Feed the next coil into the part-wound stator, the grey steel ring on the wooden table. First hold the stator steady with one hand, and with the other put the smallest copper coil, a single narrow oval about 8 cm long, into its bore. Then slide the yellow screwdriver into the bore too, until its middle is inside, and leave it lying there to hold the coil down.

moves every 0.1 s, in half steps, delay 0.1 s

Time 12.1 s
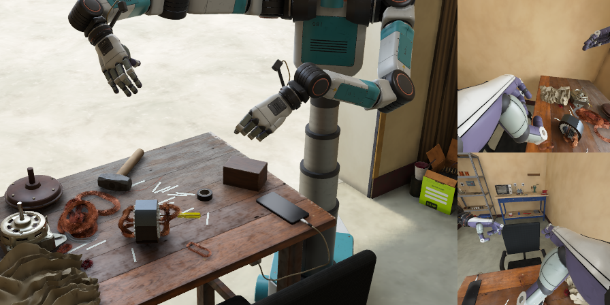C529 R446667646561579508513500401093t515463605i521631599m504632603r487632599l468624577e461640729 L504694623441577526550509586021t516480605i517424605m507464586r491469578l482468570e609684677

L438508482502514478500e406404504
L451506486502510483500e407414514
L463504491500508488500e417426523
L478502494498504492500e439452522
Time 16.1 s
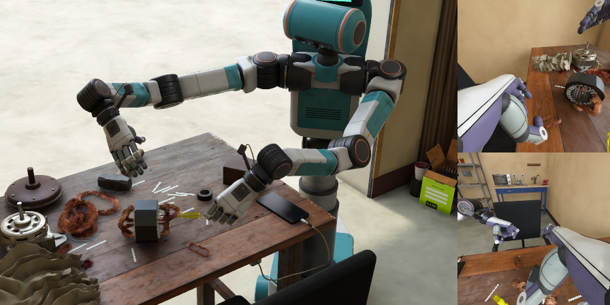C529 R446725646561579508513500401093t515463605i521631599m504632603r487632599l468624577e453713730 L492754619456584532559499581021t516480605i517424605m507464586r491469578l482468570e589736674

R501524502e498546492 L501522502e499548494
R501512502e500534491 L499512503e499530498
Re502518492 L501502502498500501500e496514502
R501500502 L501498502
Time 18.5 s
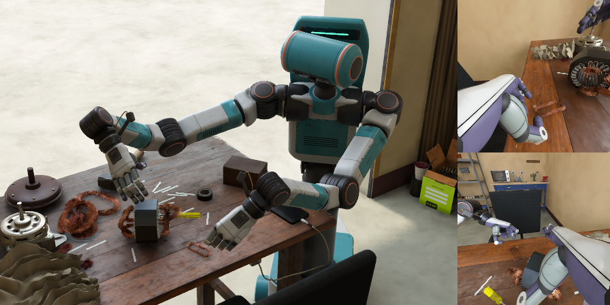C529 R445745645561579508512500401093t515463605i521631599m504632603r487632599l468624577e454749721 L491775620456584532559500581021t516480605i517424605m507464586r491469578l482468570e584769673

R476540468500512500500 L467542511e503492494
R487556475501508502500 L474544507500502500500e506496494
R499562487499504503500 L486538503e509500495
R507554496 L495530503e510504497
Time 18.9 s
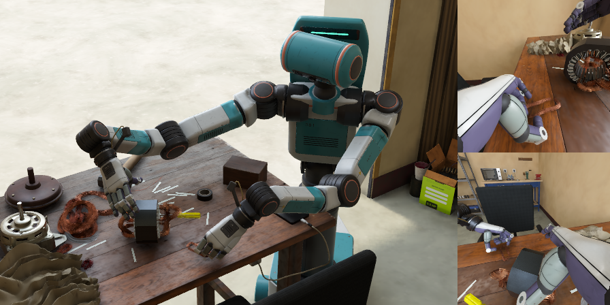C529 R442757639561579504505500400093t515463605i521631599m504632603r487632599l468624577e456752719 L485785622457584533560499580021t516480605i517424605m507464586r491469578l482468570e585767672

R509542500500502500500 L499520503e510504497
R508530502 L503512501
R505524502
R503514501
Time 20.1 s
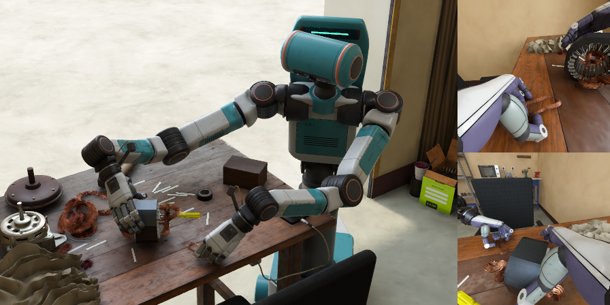C529 R443765639561579503505500400093t515470611i521622606m504624610r487625607l470618584e456757722 L484786621456584532560501580016t517476604i517426605m507464586r491469578l482468570e586767671

Rt500511506i500489508m500489508r500489508l501491508
Rt500511505i500489508m500489508r500489508l501491508 Lt500497500i500504501
Ri500489507m500489507r500489507l500490508 Li500504501
Rt500498502i500489506m500499500r500500499l500491507 Li500504501
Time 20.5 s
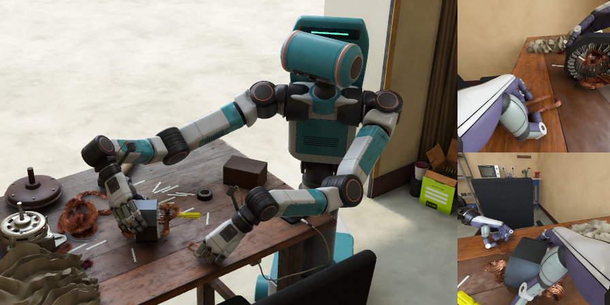C529 R443765639561579503504500400093t515480617i521611615m504614619r487615615l472608594e456757722 L484786621456584532560501580012t518473604i518429605m507464586r491469578l482468570e586768671

Rt499500499i500496501m500495500r501492503l500496502 Lt500498500i500504500
Rt501512503i500491501m500493500r501492503 Lt500497500i500504500
Rt502526507i499485503m500489502r501495502 Li500504500
Rr501495502 Lt500497500i500504500
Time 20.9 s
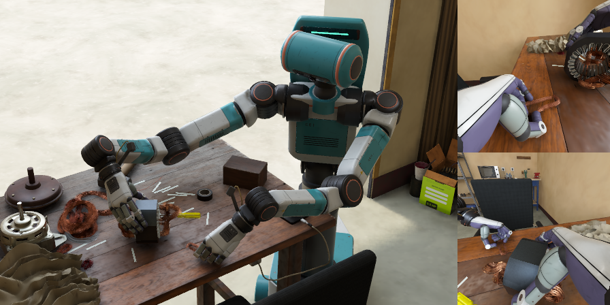C529 R443765638561579502504500400093t516487621i522607617m504611619r487612616l472603598e456757722 L484786621456584532560501580008t518472604i518433604m507464586r491469578l482468570e586768671

R500502504t501523505i499480506m500485505r501494502l500498501 Lt499497500i500504500
Rt500528501i499479506m501483505r501495502l500496502 Lt499497500i500504500
Rt499529501i499478507l500495503 Lt499496500i500504500
Li500504500
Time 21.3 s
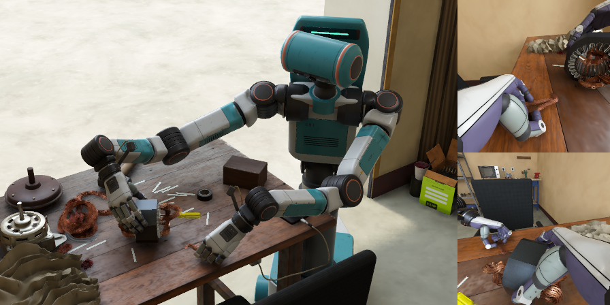C529 R443765639561579502504499400093t516488621i522606618m504610621r487611616l472600599e456757722 L485786622456584532560500580006t518470604i518434605m507464586r491469578l482468570e586767671

Rt500530502i499480505m500485503 Li500504500
Rt501531502 L501510502502500499500t499496499i500505499
Lt500498498i501503499
Lt501490495i502510495m500501497r500501497l501500498
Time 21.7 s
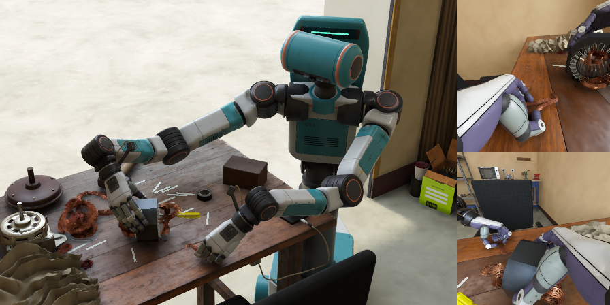C529 R443765639561579502504499400093t515486620i522604619m504608622r488609617l472598601e456758723 L485786622456584533560500580005t518470604i518436605m507464586r491469578l482468570e586767671

Lt501484492i503516491m500502496r500501496l501501496
Rt502532502i498483504m500488502r500497501 Lt501482491i503517490m500502496r500501496l502501496
Lt501484492i503514491m500502496r500501496l502501496
L501506502i503513492m500502496r500501496l502500496
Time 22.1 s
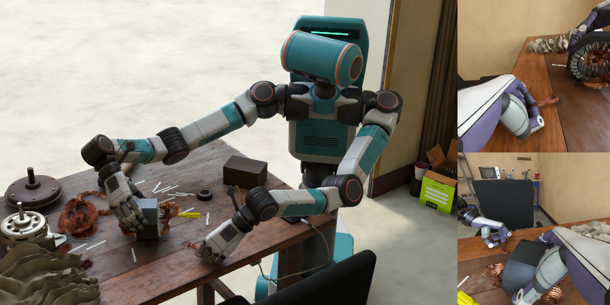C529 R443765639561579502505499400093t515486621i522604619m504608622r487609617l472598601e456757723 L485787622457584532560500580000t519462601i520443602m507466582r491469575l483469566e586767671

L501500502t501487494m500501496r500501496l501501496
L501490502t501487493i503513492m500501496r500501496l501501496e505492493
L500480500t501486492i503515490m500501496r500501496l501501496e508486489
L502474499t501490495i503512493m500501496r500501496e507482487
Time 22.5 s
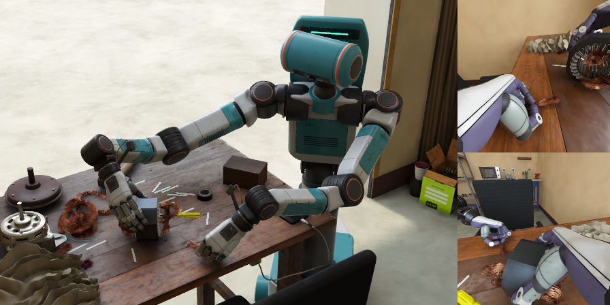C529 R443765640561579502505499400093t516486621i522604619m504608622r487609617l472598601e456757723 L485785622457584533560500580000t519459601i519442603m507467578r492471571l484470561e586767671

L500470500t500496498i502508495m500501496r500501496l500500498e507478485
L501466497t500496499m500501496r500501496l500499498e509474484
L502478499m500500496r500500496e506482490
L500492500t500495498i501506497r500500496l500499499e503494496
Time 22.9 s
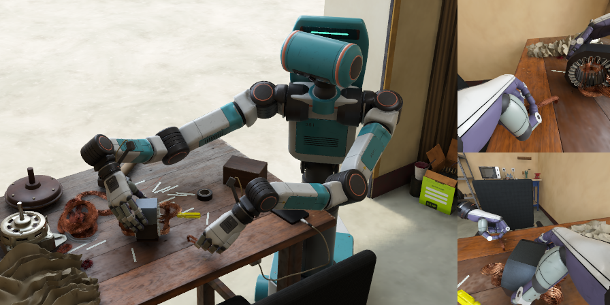C529 R443765640561579502505499400093t516486621i522604619m504608622r487609617l472598601e456757723 L485778622457584533560500580000t519458602i520445602m507468572r492472567l483470557e588761667

Lm500499498
Li500507496r500500497
Lt500494497
hold
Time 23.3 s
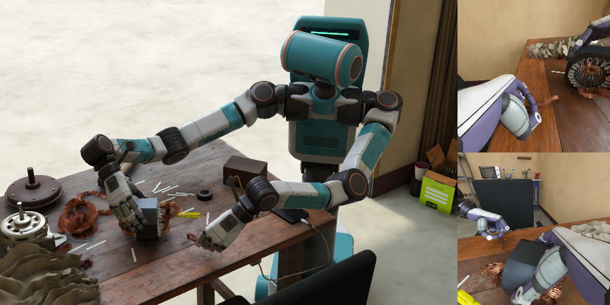C529 R443765640561579502505499400093t517486621i522604619m504608622r487609617l472598601e456757723 L485778622457584533560500580000t518458602i519445603m507468570r492472565l483469556e588761667

hold
Rt499533501i498483504m500489502r501497501
hold
hold
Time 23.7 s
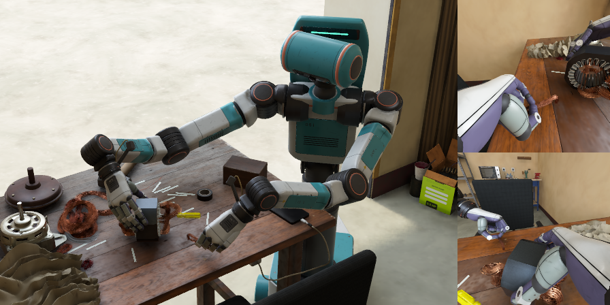C529 R443765640561579502505499400093t517486621i522604619m504608622r487609617l472598601e456757723 L485778622457584533560500580000t518458602i519445603m507468570r492472565l483469556e588761667

L496498505503494501500
L489496513504488503500e504504500
L483496523505482504500e508502498
L479496528506476503500e505500497
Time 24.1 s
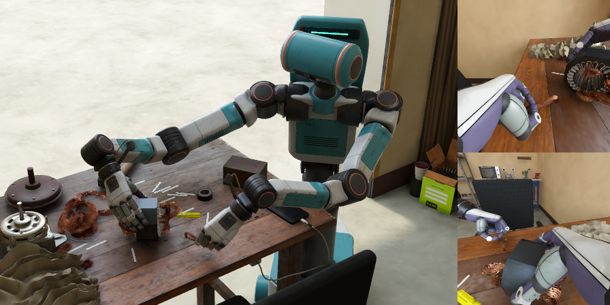C529 R443765640561579503505499400093t517486621i522604619m504608622r488609617l472598601e456757723 L482778625452582531553499585000t518458602i519445603m507468570r492472565l483469556e589762667

Rt498533501 L476496531508474502500e501496497
L476496531509474504500e496492497
L476494531509474504500e494490501
L476494531509474504500e489486501
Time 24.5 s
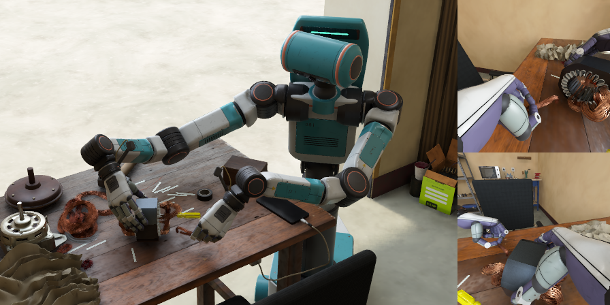C529 R443765640561579503505499400093t516486621i522604619m504608622r488609617l472598601e456757723 L477777631445579526535494593000t518458602i519445603m507468570r492472565l483469556e588760667

L476496531509472504500e487484501
L476496531509474504500e483482502
Rt497533501m500490502r501496501 L469498526512480509500e481484506
L465500519515486515500e481488508
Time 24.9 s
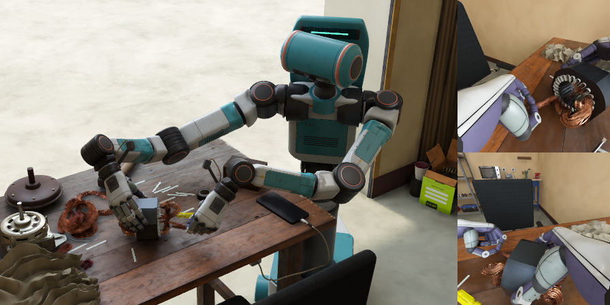C529 R443765640561579503505499400093t516486621i522604619m504608622r488609617l472598601e456757723 L470776638437575520518488598000t518458602i519445603m507468570r492472565l483469556e585757667

L464504513517492518500e485492506
L464506509516494521500e488494507
Rr501497501 L468504504512496518500e488496507
L476502502509498513500e489498506
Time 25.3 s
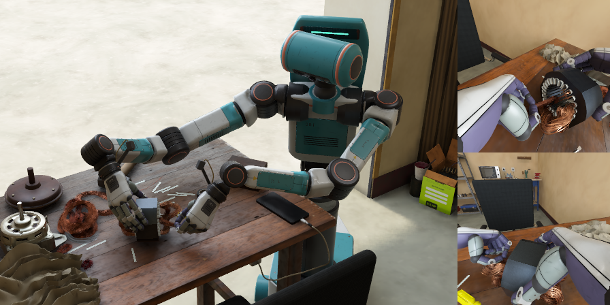C529 R443765640561579503505500400093t516486621i522604619m504608622r488609617l472598601e456757723 L463776640427564524515480597000t518458602i519445603m507468570r492472565l483469556e582756668

L480502502508498510500e491496505
L479500500505498509500t501492495i502509494e489492506
L478498501503498510500t501491494i502510493e488492507
Rt500533501 L479498503505496509500t502489493i503512492e486492508
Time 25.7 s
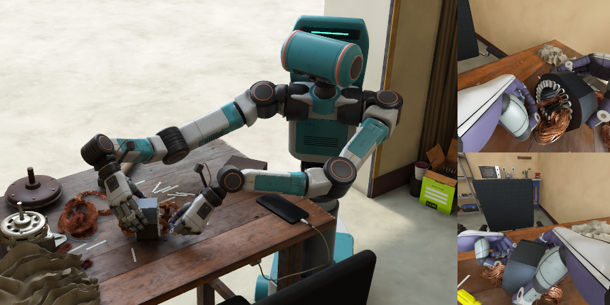C529 R443765640561579503505500400093t514486621i522604619m504608622r488609617l472598601e456757723 L459776640422557526515477596000t517457603i519445603m507468570r492472565l483469556e580755669

L479498503504496507500t502488491i503513490e484492509
Rt502534501m500490501r501496502 L477498504504498507500t503486490i503514489e482490510
L476498506504498507500t503485489i504515488e482490510
L478498505504498507500e484492509
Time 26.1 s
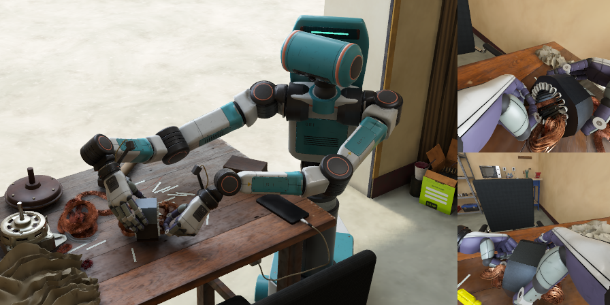C529 R443764640561579503506500400093t513487621i522604619m505609622r488610617l472598601e456757722 L455776640418551527515474595000t517457603i519445603m507468570r492472565l483469556e578753671

Rt504533501i497484504r501493503 Le488496507
hold
Rt506534501r500491503
hold
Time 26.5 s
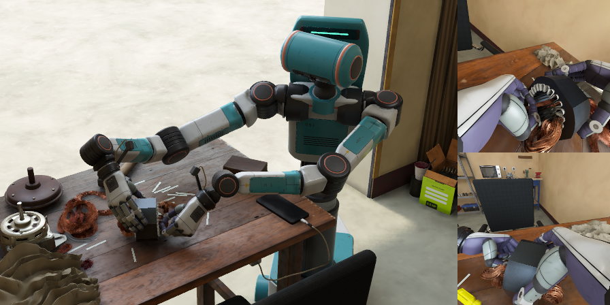C529 R442764640561579504506500400093t513487621i522604619m504608621r488610617l472598601e456757722 L453776640417548527516473595000t517457603i519445603m507468570r492472565l483469556e577752671

L496500505500498500500
Rt507534501m500491502 Lt502492493i502510492m500500503r500499502l500500502
L496500505t501503499i500499499m500499507r500500505l500500505e496490500
L496500502t500510500i498491501m500499512r500499509l499499512e497484499
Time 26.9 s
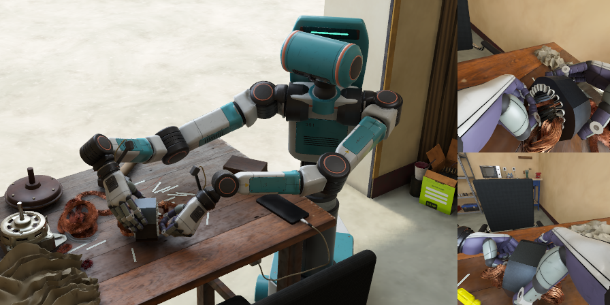C529 R442764640561579503506500400093t514486621i522604619m504608621r487609617l472598601e456757722 L453776639416548527515473595000t518457602i520445603m507467573r492471567l483469558e576752671

Lt500513502i498489502m499497513l500499508e497486499
Lt500514504
Rt507534501i497484504m499491501r501493502 L498498505t500515504m499497505r499499503l500499502
L507496508t501514503i500499500r499499503l500499502
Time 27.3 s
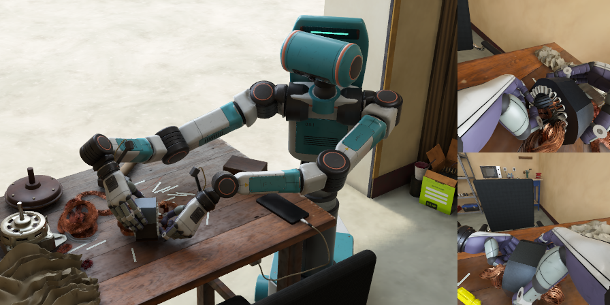C529 R442764640561579503506500400093t515486621i522604619m504608622r487608618l472598601e456757722 L453776638416548526515473595000t517464602i518434605m506464586r492470574l482468566e576750671

L516494509t501514503m500499501l500499502e522492481
Rm500493501r501495502 L533492510498502496500t500514503r500499502l500499502e540484469
L549490510494502494500t499515504l500500502e551486463
Rt501535501r501497501 L558494507492504490500t496515503e556488465
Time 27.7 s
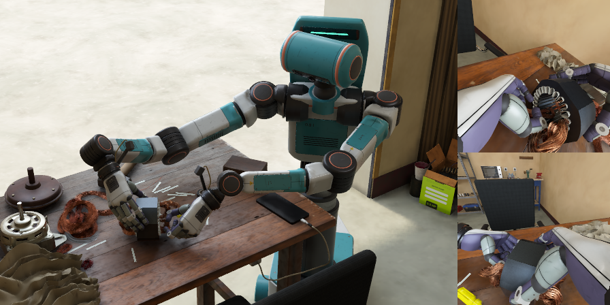C529 R443765640561579504507500400093t519485621i522603619m504607622r488607618l472598601e456757722 L460775639417550525514475596006t523470603i518434605m506464586r491469578l482467568e584747665

Rt500535501r501495502 L558498502492504486500t494512502
L544502501492504486500t493507501l500500501
Rt499535501 L528500501492504490500t497498499l500500501
Rt497535501r501493502 L513498499t500491499
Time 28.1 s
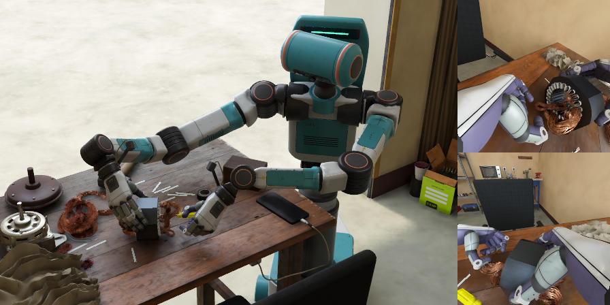C529 R443765640561579503505500400093t519486622i521604619m503607621r487608618l472598601e456757722 L469775639422558525514478597017t516481606i518434605m506464586r491469578l482468569e591746661

Lt502490499l500500501
L500500500
Rt496535501i498485504r502494502 Lt501496499
L499502498499500498500t500502499i500501500
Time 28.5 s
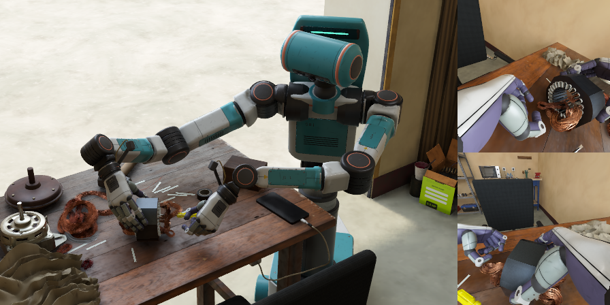C529 R443765640561579503505500400093t519486622i521604619m503607621r487607618l472598601e456757723 L470775639423559525515479597006t518470604i518434605m506464586r491469578l482468570e592745660

Rt495535501m501493502 L494512494494502494500t500499500i500504500
L490522490487506489500t500497500
L484530488481510486500i500504499
Rt495535501m501493501r502493502 L480532488478510485500t500496500i501505499
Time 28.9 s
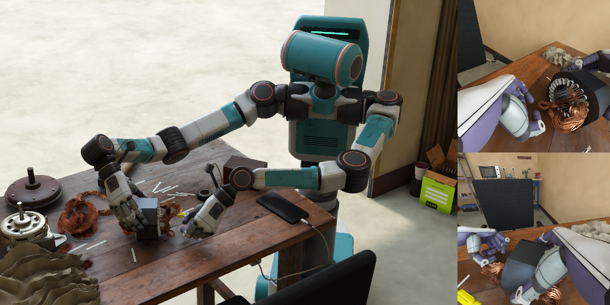C529 R443765640561579503505500400093t518486622i522604619m504608622r487608618l472598601e456757723 L468778638427565523517485597003t517469604i518437605m506464586r491469578l482468570e590745661

L477524492485506490500t500497500i501505499
L475510500t500497500i501504499
L478502505504498503500t500497500i500504499
Rt495536501i498485504m501493501 L479498507506496506500t500497500i500504499e481498511
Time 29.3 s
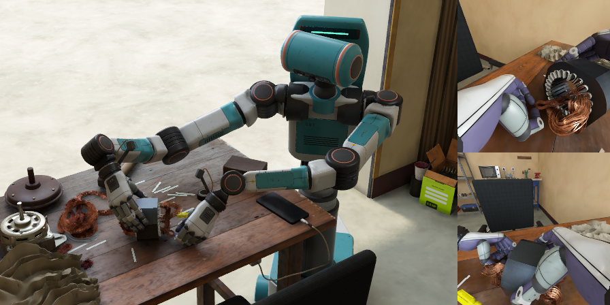C529 R443765640561579503505500400093t517486622i522604619m504608622r488608618l472598601e456757723 L463782637432571520520492598000t518465604i519443603m506464586r491469578l482468570e583744665

L481496506507494508500t500497500i500504499
L479494507509494509500t500497500i501504499
L479494507510492510500t500496500i501504499
L481494506508492511500i501504499
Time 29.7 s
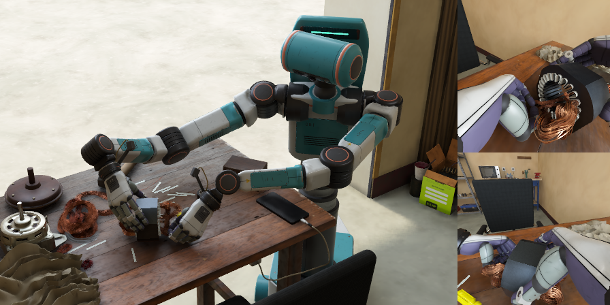C529 R443765640561579503505500400093t516486621i522604619m505608621r488608618l472598601e456757723 L459781639427565521517487598000t517461604i520447602m506464586r491469578l482468570e579745668

L483494507508492511500t500497500
L483494507508492510500t500497499
Lt502496499i500502499
Rt500536501r501492503 L491496505501498502500
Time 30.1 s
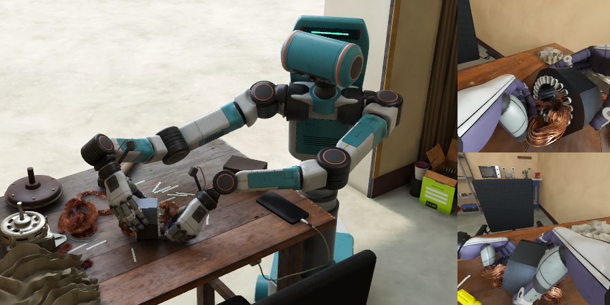C529 R443764640561579503505500400093t513486621i522604619m505608621r488609617l472598601e456757723 L455780640421558520512483598000t514459604i520449602m506464586r491469578l482468570e577747670

hold
Rt502536501r501491503 L493496504502500499500
Rt503536501r500489504
hold
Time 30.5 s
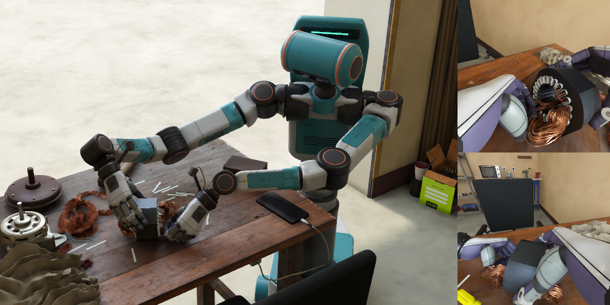C529 R443764640561579503505500400093t513486621i522604619m505609621r488609617l472598601e456757722 L455780640421558520512483598000t514459605i520449602m506464586r491469578l482468570e577747670

Lt503500499i499496500
Rt504536501r501488504 L495496503t505504500i499493502
L496494500t505508499i499490502l501499501
L497492499t506511501i498491502
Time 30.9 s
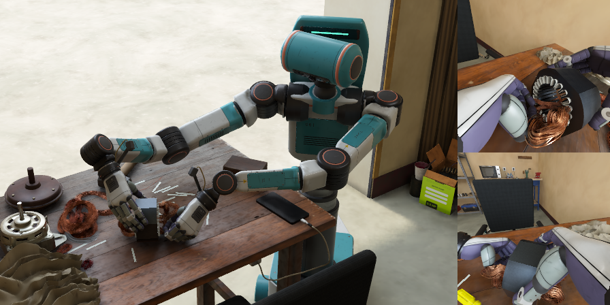C529 R443764640561579503505500400093t514486621i522604619m505608621r488609618l472598601e456757722 L455780640421558520512483598000t514460603i519445603m506463586r491469578l482468570e577747670

L498490501t507511502i499493501
L504490503t507509501i499497500l500500502
L512486505t508507502l500500501
L525482504i500501500
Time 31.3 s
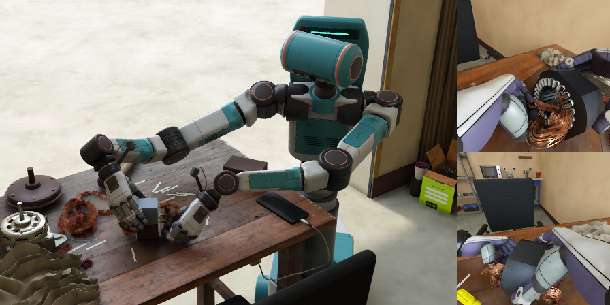C529 R443765640561579504506500400093t517486622i523604619m505608621r488608618l472598601e456757722 L457780639421558520512483598003t516468602i518437604m506463587r491469579l482468571e578747669

L539476504504500498500t507504502e541486471
Rt496536501m499493501r501490503 L549476503505500497500t505503501e548482467
L551482502505500497500t504502500
Rt491536501i497484504r501491503 L539486501505500497500t502500500
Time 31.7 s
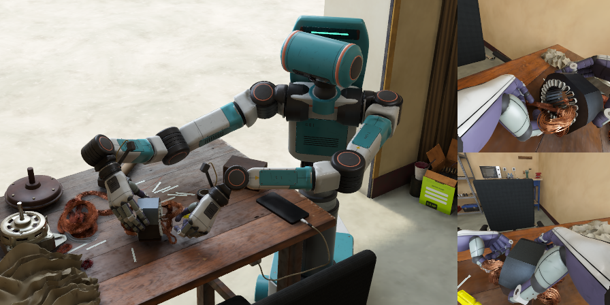C529 R444765639561579503506500400093t522487622i523604619m504608621r488607619l472598601e456757722 L467776639421558521512481597006t521471604i518438605m506463586r491469579l482468571e589746662

L524492498t501499500
L511500499t498497500
Rt490536501m500493502r501490503 Lt496497500
Lt496497500
